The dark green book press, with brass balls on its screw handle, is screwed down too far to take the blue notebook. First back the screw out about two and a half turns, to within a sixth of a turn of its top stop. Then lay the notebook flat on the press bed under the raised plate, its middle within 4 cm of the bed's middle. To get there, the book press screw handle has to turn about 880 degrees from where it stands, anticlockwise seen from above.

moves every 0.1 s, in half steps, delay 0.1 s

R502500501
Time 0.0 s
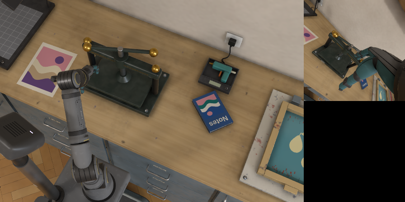C564 R439835437500600500542500591081t513490603i518589604m503590605e443835351

R503502517503500499500
R506508538507498497500
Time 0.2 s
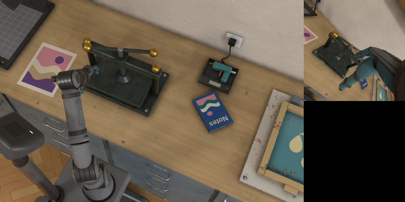C564 R439835438500600500542500591081t513490603i518589604m503590605e443835351

R508514570513498494500
R511520599520496492500
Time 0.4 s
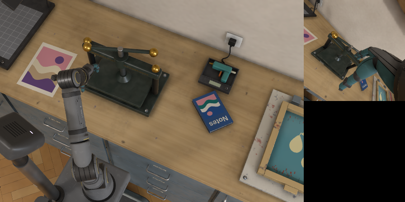C564 R439836442501600503541497591081t513490603i518589604m503590605e443835352

R512526623525496491500
R514530639528494490500
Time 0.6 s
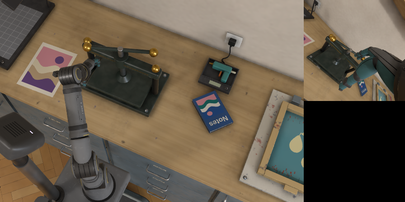C564 R440838451504600509540490591081t513490603i518589604m503590605e442834356

R514532646531494489500
R516532650532494488500
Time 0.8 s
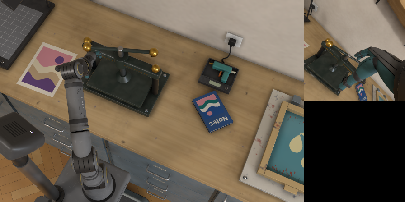C564 R441840463507598516539482591081t513490603i518589604m503590605e442834361

R515532651532494488500
R515532651532492488500
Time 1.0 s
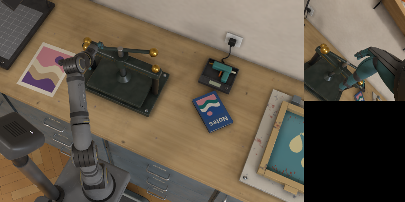C564 R442843475510596524537474589081t513490603i518589604m503590605e441834367

R515534651534492489500
R515534651534492489500
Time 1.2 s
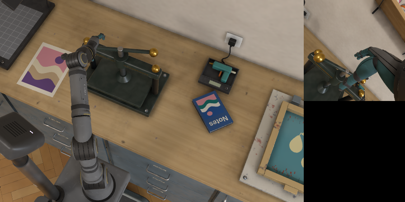C564 R444846490513593535533463587081t513490603i518589604m503590605e441835374

R515536651534494489500
R514538649532494488500
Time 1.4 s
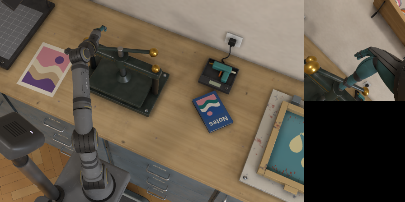C564 R445849502515589543531455584081t513490603i518589604m503590605e440837381

R511550635529494488500
R509566614525494491500
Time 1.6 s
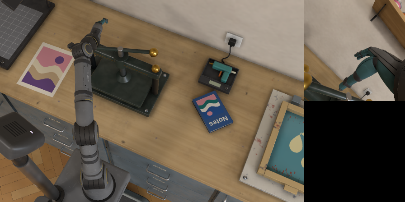C564 R446852513517585549528448581081t513490603i518589604m503590605e440840389

R504584577519494493500
R501594542512496496500
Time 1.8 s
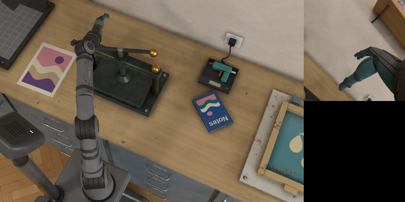C564 R446857518518583553526444579081t513490603i518589604m503590605e439843394

R496588507
R491568482
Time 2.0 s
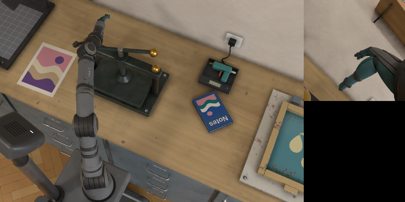C564 R446865520518582555525442578081t513490603i518589604m503590605e437843395

R489544473500498500500
R493522478
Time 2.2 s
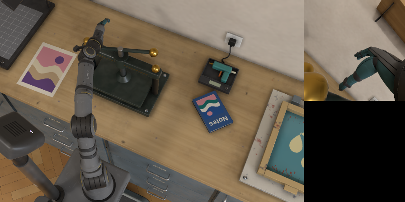C564 R445869518518581555525442578081t513490603i518589604m503590605e436842393

hold
hold
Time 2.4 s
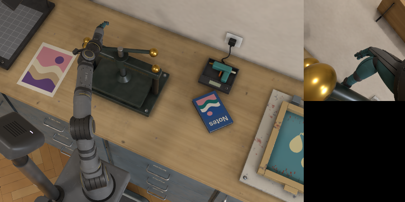C564 R444870517517582555524442578081t513490603i518589604m503590605e436842392

hold
hold
hold
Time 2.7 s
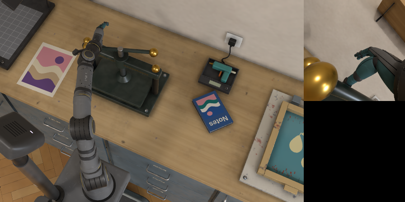C564 R444870517518582555524442578081t513490603i518589604m503590605e436842392

hold
R503498499
R504498501
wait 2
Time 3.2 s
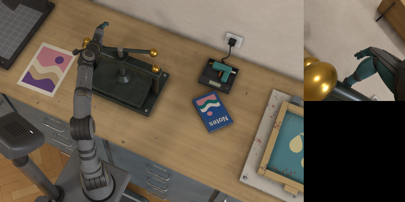C564 R445870517518582555524442578081t513490603i518589604m503590605e436842392

hold
R499498458496500502500
R500496416493502503500
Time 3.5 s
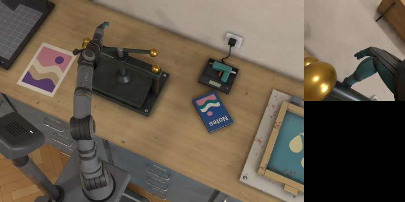C564 R444870516517582555525443578081t513491604i518589604m503590605e436841391

R524494370491508503500
R561496339491518503500t498493498
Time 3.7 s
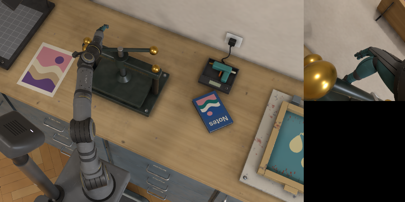C564 R445870505518583552527445579080t517497606i518589604m503590605e437838383

R624498342491530503500t496490497
R677504370493540503500t493488496
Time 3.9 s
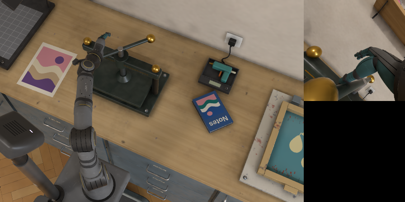C564 R451869496520584550532446578081t520496605i518589604m503590605e441835372

R715504434496546502500t490488496
R725504501499546497500t488491496
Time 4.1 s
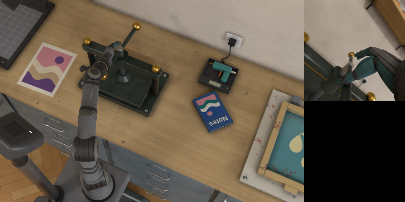C564 R470869487526585546544447573081t522486602i518589604m503590605e443834367

R702502579503538495500t487494497
R658500641508526491500t486501499
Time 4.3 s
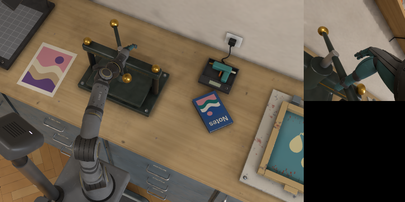C564 R482869491530585544550447569081t518478598i518589604m503590605e443835374

R582500687512508489500t486508502
R504500707513490487500t490514506
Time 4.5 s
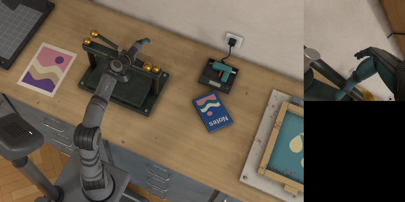C564 R491869503534583543552445565081t508475595i518589604m503590605e443840389

R416502692514472490500t495517507
R348504653512460493500t501519508
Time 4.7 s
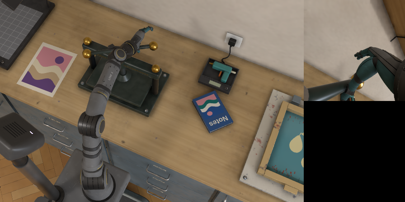C564 R488868519534581547547442566081t498480597i518589604m503590605e444848402

R299504585507454497500t508518508
R278504516502454501500t513514507
